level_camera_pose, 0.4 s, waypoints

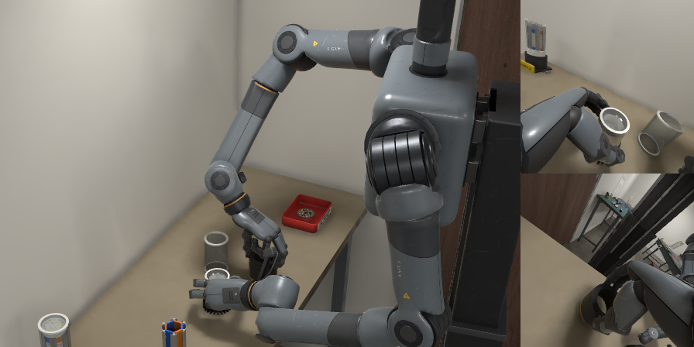R 37 1127 1562, 1 100 -1, 89 -2 -46, 59, tips 16 10 124, 27 85 125, 6 86 124, -13 40 59. L -67 1137 1459, -15 56 82, 98 0 18, 72, tips 17 -2 124, 28 -91 125, 6 -91 125, -13 -40 65. Camera 1198, 1 50 87, 100 -3 0
R509782641501600499589498454059t500500500i500500500m500500500r500500500 L483784615485556582598500518072t500500500i500500500m500500500r500500500

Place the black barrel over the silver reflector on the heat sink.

R509770640501600499596499471044t504537492i499481498m500481497r500501498 L483792615485551584598499518072m500499500r500500501
